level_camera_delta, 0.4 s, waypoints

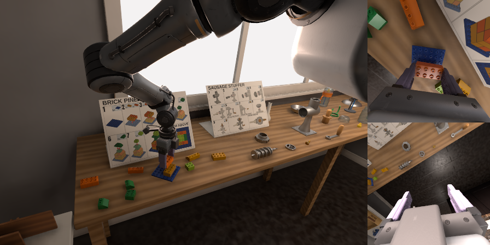R 663 50 793, 0 100 0, 100 0 9, 94. L -46 535 677, 0 100 0, 39 0 92, 62. Base. Camera 595, 2 46 89, 100 -5 0

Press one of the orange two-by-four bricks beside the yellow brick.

R500501500500500500500 L482500500500495500490 B500500500
